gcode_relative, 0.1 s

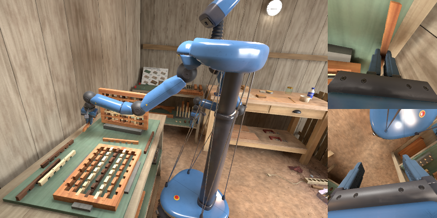R 185 -200 800, 0 0 -100, 0 100 0, 94. L 650 518 916, 34 -6 -94, 74 63 22, 13. Base. Camera -377 1008 1472, 56 -74 -38, -78 -62 6

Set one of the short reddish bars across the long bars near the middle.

T2 G91 G1 X-20.9 Y5.3 Z3.3 A-0.7 B0.4 C3.5 S0.4
